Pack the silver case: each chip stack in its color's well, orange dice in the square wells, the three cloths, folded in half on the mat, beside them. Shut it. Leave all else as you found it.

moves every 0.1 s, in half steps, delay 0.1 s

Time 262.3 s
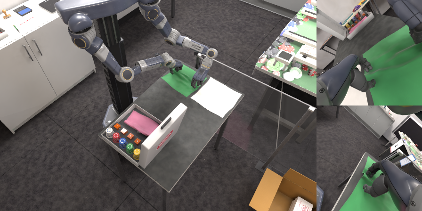C553 R522813563501600502566498575032t515525624i524573626m507571625r491540565l478539558e444752496 L559814530499600498566502575031t515476624i523430625m507430625r490460566l479460559e517760591

Ri501500500r500500501
hold
Ri500499500
L498502501504500498500
Ri499498499 L498502501504500495500t500499500i500501500m500502500
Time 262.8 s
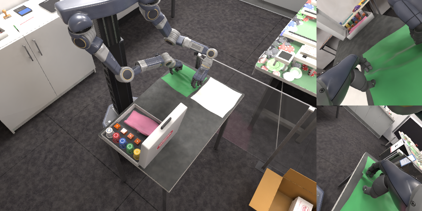C553 R522813563501600502566498575034t515522624i524573626m507571625r490540566l478539560e444752496 L559814530499600499566502575031t515476625i523430625m507429626r490460566l479461560e517760591

Lt501493499i500503500m500504499r500500499l500500499
Lt501491498i500504499m500505499r500500497l501500497
hold
Rt500493501 Lt500498500r500500497l501499497
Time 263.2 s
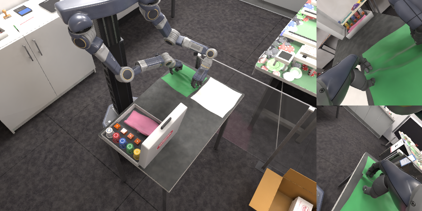C553 R522813563501600501566498575034t515522624i523571625m507571625r490540566l478539560e444752496 L559814530500600500566500575023t516470623i524431625m507433625r490460564l479461558e517760591

Rt500493502i500500501 Lt499501500i500501500m499500500r500500497
Lt499503501r500499498
Lm500499500
L498500501500500500500r500499501l500500501
Lt500501500
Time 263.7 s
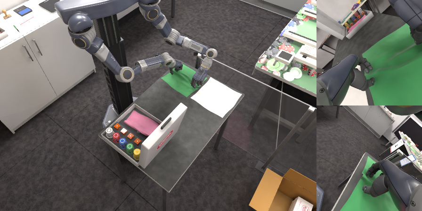C553 R522813563501600501566498575033t515523625i523571626m507571625r490540566l478539560e444752496 L559814530500600500566500576023t515471624i524432625m506434625r490459561l479460555e517760591

Rt500501500i500498500 Lt500499500i500502500
Rt500508498i500495499m500497499r500500499l501500499 Lm500501500
Rt500503499i500498499m500499500l501500500 Lt500498500
Rt500508498i500496499m499497499l501500499 Lr500500499l500500499
Rt501512497i500496499m499496499r500500497l500500497 Lt500499500
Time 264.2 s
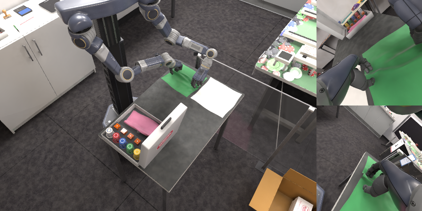C553 R522813562501600501566499575028t515525624i523567625m507569625r490540566l479539559e444752496 L558814530500600500566500576022t515470624i524432625m506434624r490459562l479460556e517760591

Rt501517496i499493499m500493498 Lt500501500
Rt502520494i499493498m500493498r500500497l501500497 Lt500497499i500503500m500502500
Rt501517495i499494498m500494498r500500497l501501498 Lt500495498i500504499m500503499r499499498l500500499
Rt500506498i500495499m500497499l501501498 Lr499500497l500499498
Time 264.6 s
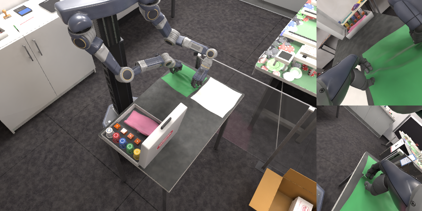C553 R522814562501600501566498575008t516540621i523562624m506563623r490540563l479539556e444752496 L559814530500600500566500575021t515469624i524432625m506435625r490459561l479460555e517760591

Rt499498502i500498500m500500501r500500497l500500498 L498502501i499504499r500500497
Rt499495503i500499501m500502502r500500497l500500498 Lm500501500r500499497l501499498
Rt499494503l500500498 Lt500498500i499502500l500499498
Rt500495502 Lt501494499i499504500m500503500
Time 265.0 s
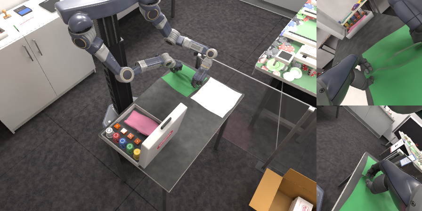C553 R522814562501600502566498575004t516542621i523561624m506561623r491540559l479540554e443752496 L559814531500600500566500575013t515465622i523435624m506437624r490459558l478459553e517760591

Rt500494502i501501501m500501501r500500502l500500502 Lt501489497i499507499m500505499r500499499l500500499
Rt500494502m500500501r500500504l500499505 Lt501488496i499509498m500507498
Rt499493502r499502506
Rt499493502i501502501r499501505 Lt500498500
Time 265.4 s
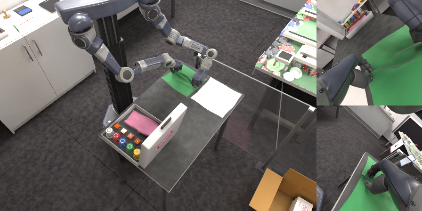C553 R522814562502600502566498575009t516537623i523560625m506562625r491540560l479540555e443752496 L559814530500600500566500575000t516455620i523440624m506442623r490457557l478458552e517760591

Rt499495502i500500501m500499501r500500504l500500503 Lt500499501i500503500m500502500
Rt500501500i500499500m500499500r500499501l500500502 L498498501
R495504498t500506499i500497499m500497499r500500498l500501499 Lt500497499i500504499m499503499
Rt501513496i499494498m500493497r500500497l501500497 Lt501491497i499508498m499506498
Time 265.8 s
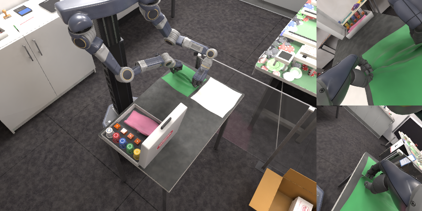C553 R522814562501600502566498575009t516537624i523560625m506561625r490540566l479539559e443752496 L559814530500600500566500575000t516456621i523441625m506443623r490457556l478458551e517760591

Rt502518493i499491497m500491496r500500497l501501497 Lt501490496m499507498
Ri498491497m500492497r500500497l501501498 L498498501i499508497
Rt502513494r500500497l500500498 Lt501489496i499509497m500506498
Rr500500497l500500498 Lt501488495l500500499
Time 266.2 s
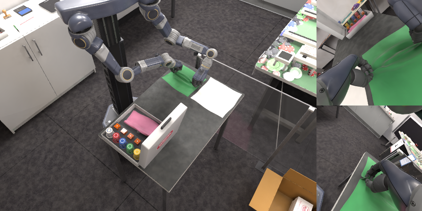C553 R522814562501600502566498575000t516544622i523557624m506555623r490540562l479540556e443752496 L559814530500600500566500575000t517455621i523442625m505446623r490457556l478458551e517760591

Ri499492497r500500497l500500498 Lm500506497
Ri499491497l500501498 Lm500507497
Rt501513495r500501497l500501498 Li498510497r500500499
Rl500501498
Rm499495498 Lt500487495
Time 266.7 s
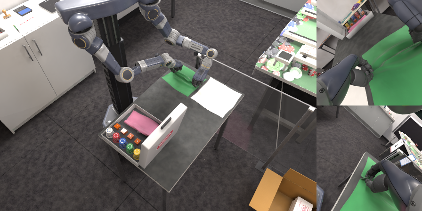C553 R522814562501600502566498575000t516544622i523557624m506555623r490541558l478541553e443752496 L559814530500600500566500575000t517455622i523442625m506446624r490457556l478458551e517760591

R496498500m499494498r500501499l500501499 L498496501
R496488500t501514494 L498486501i499510496e508494507
R496476500i499491497r499502499 L497472499m499507496
R495462498498500501500 L496460497t500486494
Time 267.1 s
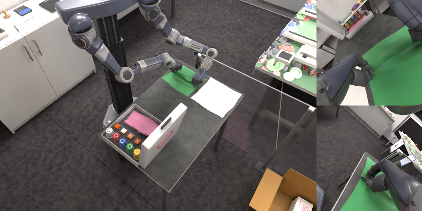C553 R522813562501600501566498575000t516544622i523557625m506555623r490542556l478542551e443752496 L559813531500600500566500575000t517455622i523443625m506446624r490457556l478458550e517759592

R494454496 L495454494i498510496
R491452491498500501500i498491497m500494497 L490454489
R489454488 L488456486m500507497
R490456485 L488456486
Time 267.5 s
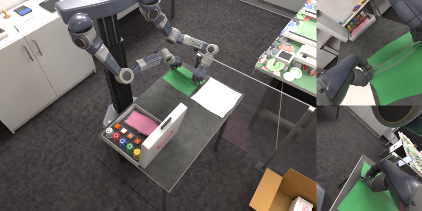C553 R521804561501600500566499575000t516544622i524557625m506555623r490543556l478542551e443751493 L558803529500600500566500575000t516455622i524443625m505446624r490457556l478458550e518759593

R489456483 L487458484
R486458482 L485458480
R483460480 L485460479
R482462478 L482462478
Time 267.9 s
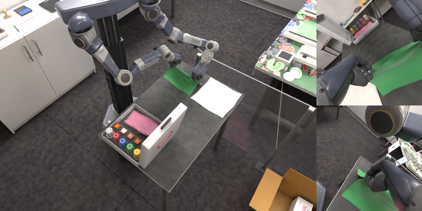C553 R519794557501600500566500575000t516544622i523556625m506555623r490543556l478542551e442751489 L556794525500600500566499576000t516455622i524443625m505446624r490457556l478458550e520758592

R480466474e494494476 L480464474
R478470471 L480468470
R479472468 L479472468
R476476467 L476476467e515492490
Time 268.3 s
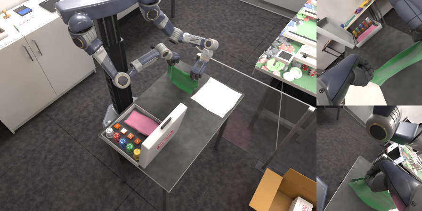C553 R515786551501600500566500575000t516544622i523556625m506555623r490543556l478542551e439751484 L552786519500600500566499575000t516455622i524443625m505446624r490457556l478458550e523757590

R477478469 L476478470498500501500
R480480474 L479480473
R485484479 L484484477
R487490484 L487488484
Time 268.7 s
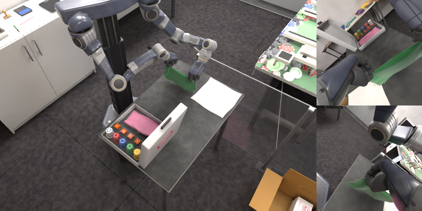C553 R511781544501600500566499575000t516544622i523556625m506555623r490543556l478542551e435752480 L548781512500600500566500575000t516455622i524443625m505446624r490457556l478458550e525756587

R490492489 L491492491
hold
hold
hold
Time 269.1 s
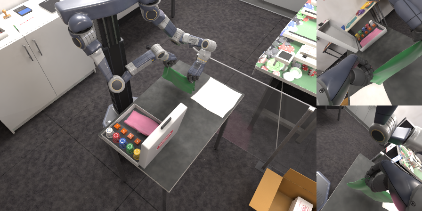C553 R509780541500600500566500575000t516544622i523556625m506555623r490543556l478542551e433752479 L546780510500600500566500575000t516455622i524443625m505446624r490457556l478458550e526755586

hold
hold
hold
hold
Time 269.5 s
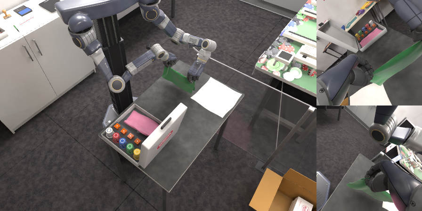C553 R509780542500600500566500575000t516544622i523556625m506555623r490543556l478542551e433752479 L546780510500600500566500575000t516455622i524443625m505446624r490457556l478458550e526755586

hold
hold
hold
hold
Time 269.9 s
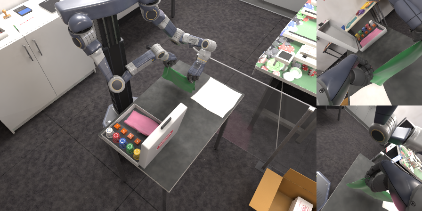C553 R509780542500600500566500575000t516544622i523556625m506555623r490543556l478542551e434752479 L546780510500600500566500575000t516455622i524443625m505446624r490457556l478458550e526755586

hold
hold
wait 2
R493504495 L493502495
R487508489 L487508489
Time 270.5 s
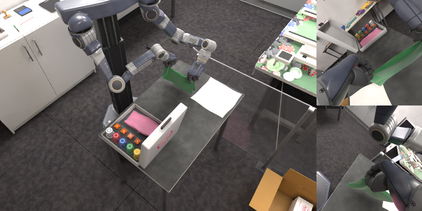C553 R509780541500600500566500575000t516544622i523556625m506555623r490543556l478542551e433752479 L546780510500600500566500575000t516455622i524443625m505446624r490457556l478458550e526755586

R484512481 L482512482
R481516476 L479514477
R478516475 L477516473
R478516475 L477516473
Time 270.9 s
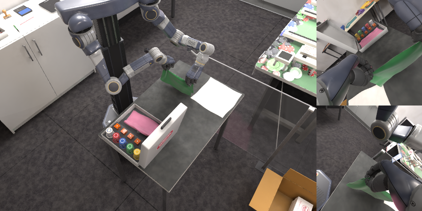C553 R506783537500600500566500575000t516544622i523556625m506555623r490543556l478542551e428755478 L543783505500600500566500575000t516455622i524443625m505446624r490457556l478458550e525756584

R478518475 L478516475
R476516476 L476516476
R476514476 L476516474
R476516476 L476514476
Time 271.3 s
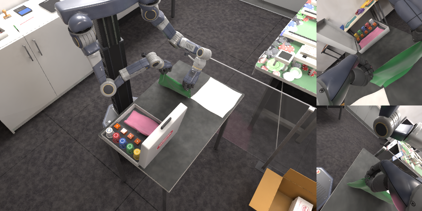C553 R502787531500600500566500575000t516544622i523556625m506555623r490543556l478542551e421758478 L538787499500600500566500575000t516455622i524443625m505446624r490457556l478458550e524758581

R476518476 L475516477
R476520476 L476518476501500497500
R477520478502500499500 L477520478
R478520480 L478522480502500499500e502500490
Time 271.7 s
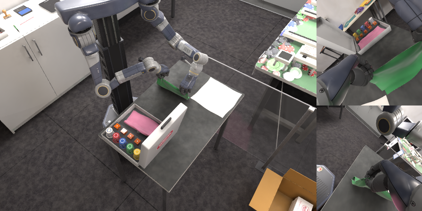C553 R497791526501600500566500575000t516544622i523556625m506555623r490543556l478542551e413761479 L534791494501600501566499575000t516455622i524443625m505446624r490457556l478458550e523759578

R478522480502500499500 L478522480502500499500e503498489
R478524480504500498500 L480522479501500497500
R479524481e464510514 L478524480503500496500
R479524481501500497500e469510514 L478524480503500496500
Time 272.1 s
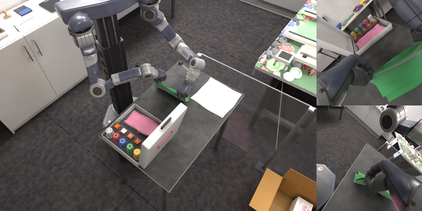C553 R493797521502600503566497575000t516544622i523556625m506555623r490543556l478542551e405765483 L529797489502600502566497575000t516455622i524443625m505446624r490457556l478458550e523759576

R480524479503500496500 L478522480503500496500
R480522479 L478522480
R478522480502498499500 L479522481501500497500
R478524480504500498500 L478522480503500496500
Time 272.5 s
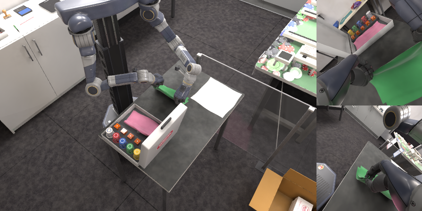C553 R489802516504600504566494575000t516544622i523556625m506555623r490543556l478542551e398767487 L525802484504600504566494575000t516455622i524443625m505446624r490457556l478458550e522760572

R478524480503500496500 L478522480503500496500
R478522480501500497500 L480522479503500496500
R478520480502500499500 L477520478
R478520480502500499500 L478520480501500497500
